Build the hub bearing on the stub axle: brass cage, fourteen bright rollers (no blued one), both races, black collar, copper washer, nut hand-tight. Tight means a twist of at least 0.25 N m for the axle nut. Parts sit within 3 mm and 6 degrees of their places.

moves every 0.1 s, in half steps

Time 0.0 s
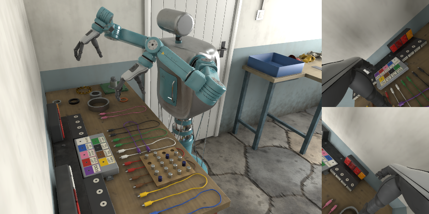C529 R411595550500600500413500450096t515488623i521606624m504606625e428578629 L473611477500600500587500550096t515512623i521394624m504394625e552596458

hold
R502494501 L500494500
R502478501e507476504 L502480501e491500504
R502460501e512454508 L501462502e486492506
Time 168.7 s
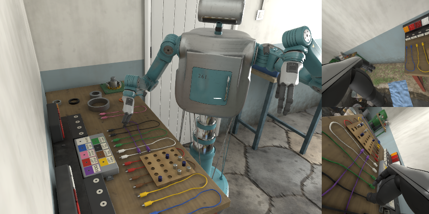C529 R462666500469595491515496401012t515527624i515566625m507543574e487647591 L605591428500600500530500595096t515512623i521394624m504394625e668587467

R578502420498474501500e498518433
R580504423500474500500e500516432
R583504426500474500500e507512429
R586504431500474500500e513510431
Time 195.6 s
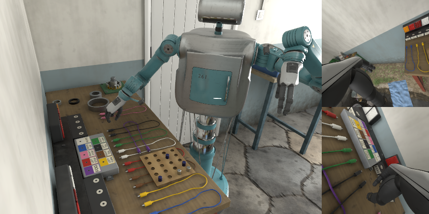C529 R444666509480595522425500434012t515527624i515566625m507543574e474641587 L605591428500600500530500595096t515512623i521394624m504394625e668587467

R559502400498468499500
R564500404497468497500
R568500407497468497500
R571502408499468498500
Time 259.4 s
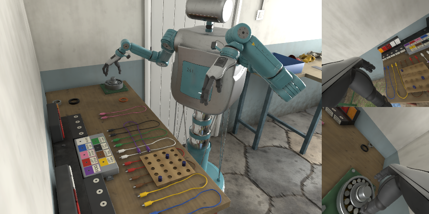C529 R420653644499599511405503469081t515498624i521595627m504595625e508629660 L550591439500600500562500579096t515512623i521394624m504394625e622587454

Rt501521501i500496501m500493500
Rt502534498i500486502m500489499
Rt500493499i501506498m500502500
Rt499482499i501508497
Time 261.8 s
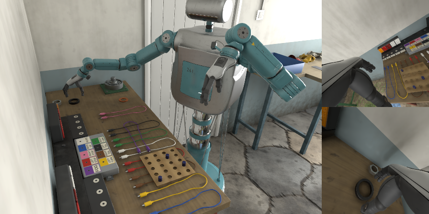C529 R368670589499600501402499481080t515499624i521595625m504594625e459624622 L549591439500600500562500579096t515512623i521394624m504394625e622587454

R487518480498500501500
R496510493
hold
hold
hold
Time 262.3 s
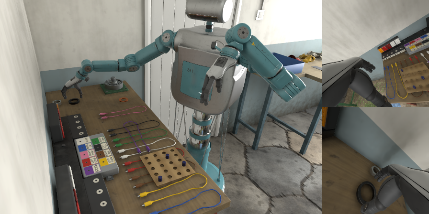C529 R366672586498600500402498481080t515499624i521595625m504594625e458624618 L549591439500600500562500579096t515512623i521394624m504394625e622587454

hold
R500506500
R500512500
R500522500
R500530500
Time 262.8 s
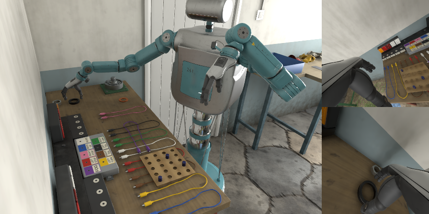C529 R366674587498600500402498481080t515499624i521595625m504594625e458625618 L550591439500600500562500579096t515512623i521394624m504394625e622587454

R500528500
R501520498
hold
hold
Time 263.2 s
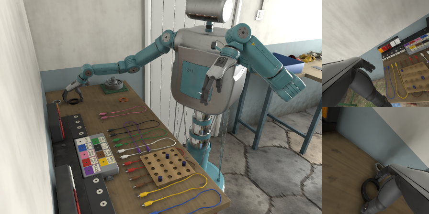C529 R366679586498600500402498481080t515499624i521595625m504594625e458626616 L550591439500600500562500579096t515512623i521394624m504394625e622587454

R500502500t500504500i500497500m500497500
Rt500506500i500494500m500495500
Rt500507500m500495500
Rt500507500i500494500m500495500
Rt500507500i500494500m500495500
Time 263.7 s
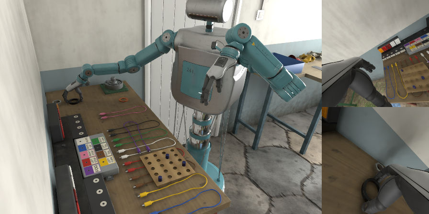C529 R366679586498600500402499481071t515503624i521589625m504589625e458626616 L550591439500600500562500579096t515512623i521394624m504394625e622587454

Rt500507500i500494500m500495500
Rt500507500i500499500m500495500
Rt500502500m500495500
Rt501508501i500495500m500498500
Rt501525498i500484499m500493499
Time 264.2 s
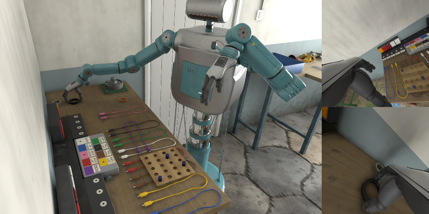C529 R366679586498600500402498481064t515506624i521585625m504584625e458626616 L550591439500600500562500579096t515512623i521394624m504394625e622587454

Rt503540493i499475497m500488498
Rt503545489i499473495m500486497
Rt504545489i499472495m500485497
hold
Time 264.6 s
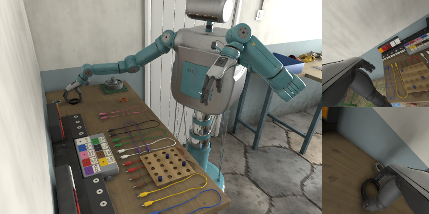C529 R366679586499600500402499481059t515508624i521583625m504583625e458626616 L550591439500600500562500579096t515512623i521394624m504394625e622587454

hold
Ri499471494
hold
R498500499
R498492499
R501482502
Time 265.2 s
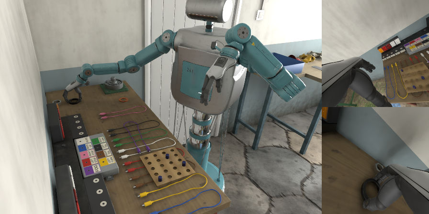C529 R366678586499600500402499481059t515509624i521583625m504583625e458626616 L549591439500600500562500579096t515512623i521394624m504394625e622587454

R509472513
R524466527
R542464549
R560464567
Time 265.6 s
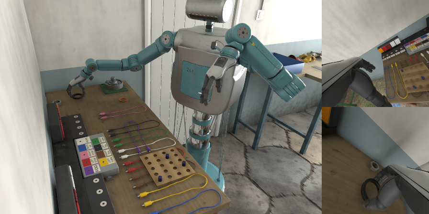C529 R373671594498600500402498481059t515509624i521583625m504583625e462627626 L549591439500600500562500579096t515512623i521394624m504394625e622587454

R570464576
R574464579
R573464581
R573462581
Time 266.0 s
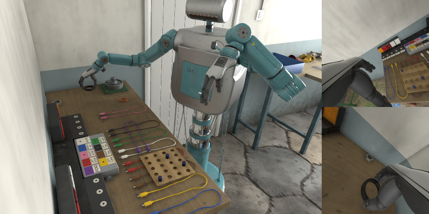C529 R388663610498600500402498481059t515509624i521583625m504583625e475628645 L549591439500600500562500579096t515512623i521394624m504394625e622587454

R571460580
R573462581
R573466581t503544488m501485497
R575470581
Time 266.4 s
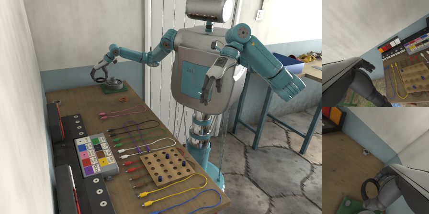C529 R402656625498600500402498481059t515509624i521583625m504583625e491629656 L549591439500600500562500579096t515512623i521394624m504394625e622587454

R574476583501498498500
R573484581
R560498567
R544512550
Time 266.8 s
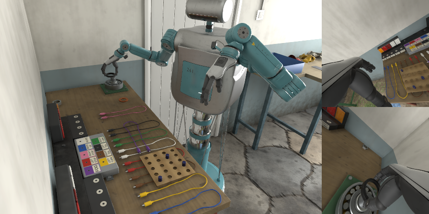C529 R418653642498600500402498480059t515509624i521583625m504583625e507629661 L550591439500600500562500579096t515512623i521394624m504394625e622587454

R524530527
R509540511
R501538502
R500526500
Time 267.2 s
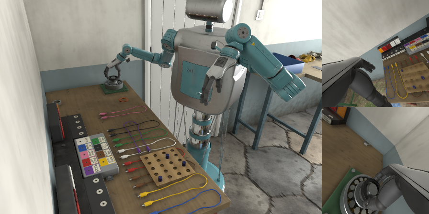C529 R420661644498600500402498480059t515509624i521583625m504583625e512631660 L549591439500600500562500579096t515512623i521394624m504394625e622587454

hold
R500502500
hold
R500500500
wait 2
R500500500501500498500
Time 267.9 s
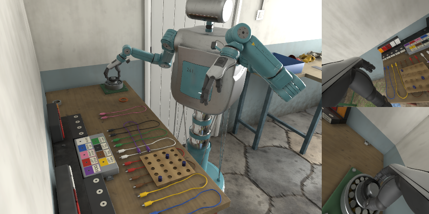C529 R420662644499600500402499480059t515509624i521583625m504583625e513632659 L549591439500600500562500579096t515512623i521394624m504394625e622587454

R498504499503500497500
R499514498503500497500
R501522498
R502520501t502544489
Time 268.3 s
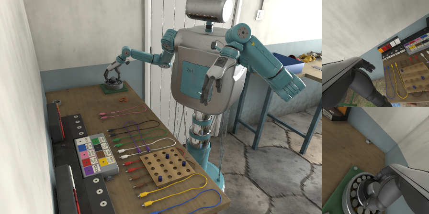C529 R420665644501600502402501480059t515509624i521583625m504583625e512632659 L549591439500600500562500579096t515512623i521394624m504394625e622587454

R500512500
hold
R500502500
hold
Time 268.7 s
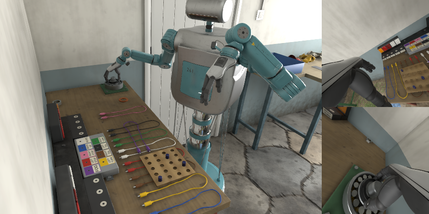C529 R419666644500600502402501480059t513509624i521583625m504583625e512632658 L549591439500600500562500579096t515512623i521394624m504394625e622587454

hold
Rt503534494i500478497m501488498
Rt501512500i500492500m500496500
Rt500499500i500501500m500501500
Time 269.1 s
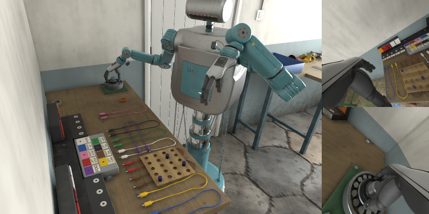C529 R419666644500600502402500480061t513507625i521584626m504584626e512632658 L549591439500600500562500579096t515512623i521394624m504394625e622587454

Rt500499500
Rt500499500i499502500m500502500
Rt500499500i500502500m500502500
Rt500495499i500506500m500506500
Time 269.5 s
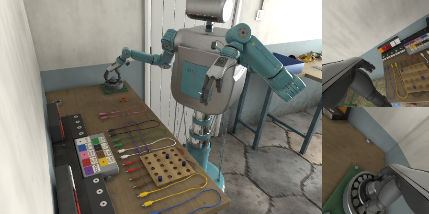C529 R420666644500600502402501480066t513505624i521586626m504586626e512632658 L550591439500600500562500579096t515512623i521394624m504394625e622587454

Rt501491499i500511500m500510500
Rt501494500i500508500m500507500
Rt502498501i500502500m500502500
Rt501502501i500498500
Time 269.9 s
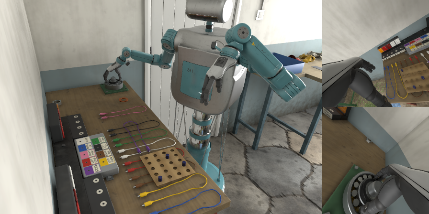C529 R420666644500600502402501480080t515499624i521594626m504594626e512632658 L550591439500600500562500579096t515512623i521394624m504394625e622587454

R500498500t501502500
R500494500
R500482500t500501500
R500468500
